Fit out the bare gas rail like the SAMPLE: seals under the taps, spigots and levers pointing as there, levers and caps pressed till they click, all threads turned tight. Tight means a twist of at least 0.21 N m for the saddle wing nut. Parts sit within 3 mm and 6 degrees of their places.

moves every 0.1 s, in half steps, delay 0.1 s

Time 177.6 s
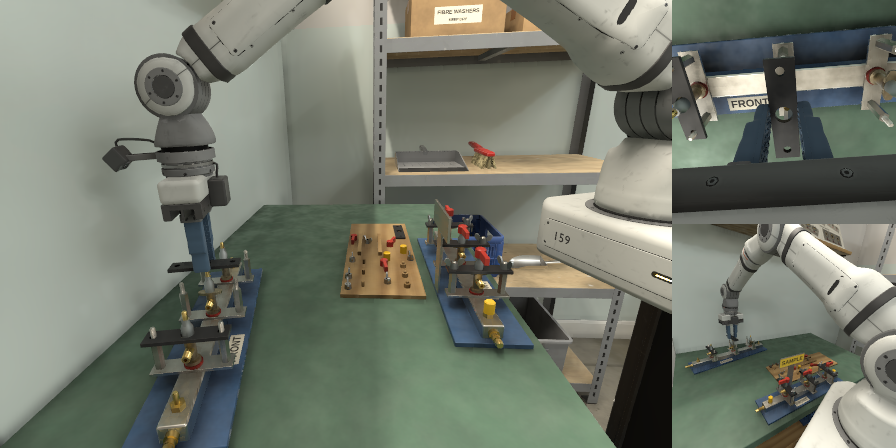C518 R453551364500600500488500599023e534446370

hold
R500500500
hold
hold
R499500503
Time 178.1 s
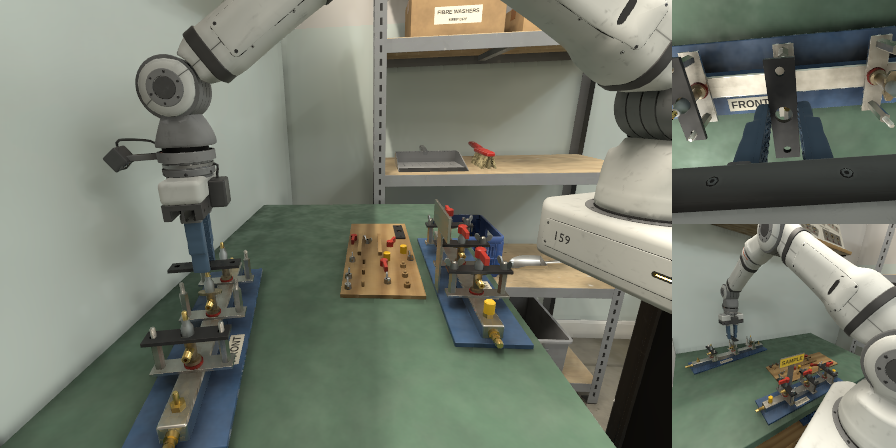C518 R453551364500600500488500599023e534446370

R500502504
R500506504500502500500
R501508502
R500510500
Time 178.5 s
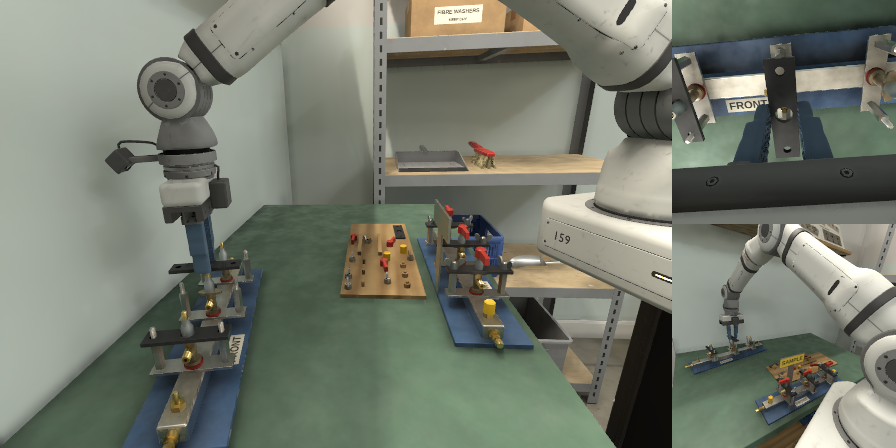C518 R453552365500600500489500599023e533447370

R502510499
R502510499
R500510500
R500510500
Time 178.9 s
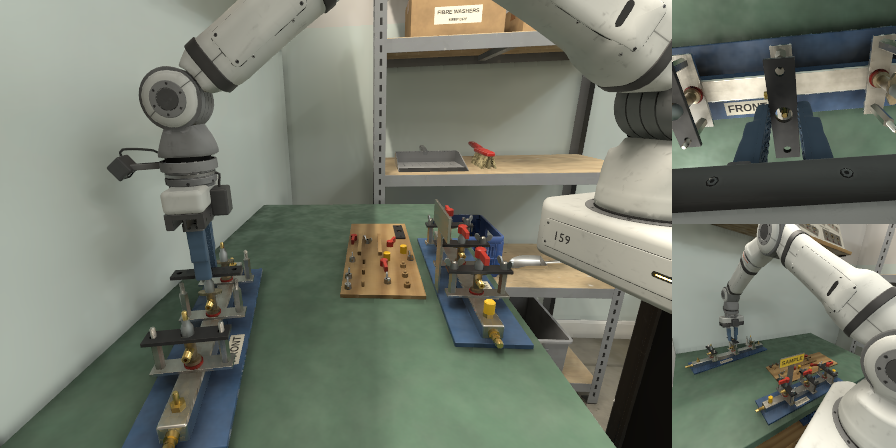C518 R453555364500600500489500599023e533448370

R501510502
R501510502
R500510500
R500510500
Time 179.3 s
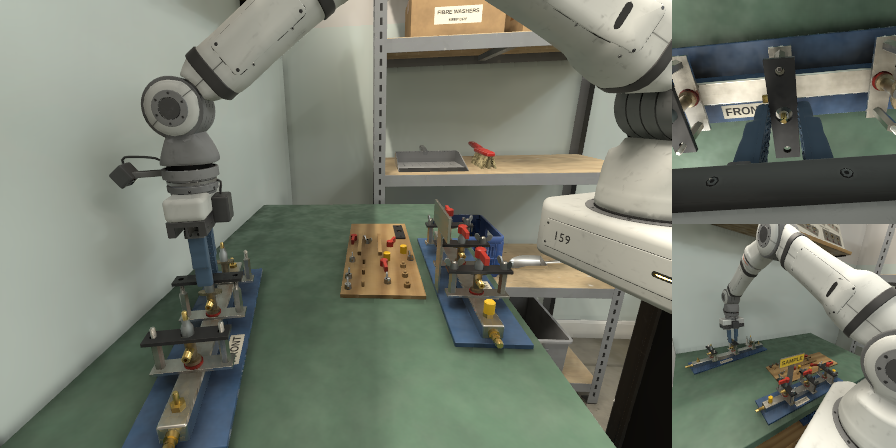C518 R453557365500600500489500599023e532449370

R500510500
R500510500
R500510500
R502508499
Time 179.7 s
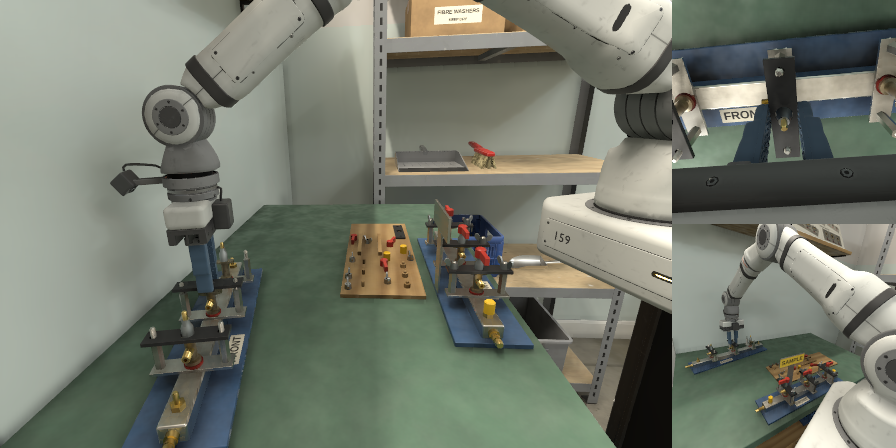C518 R452560365500600500489500599023e531451370

R503506501
hold
R500502500
hold
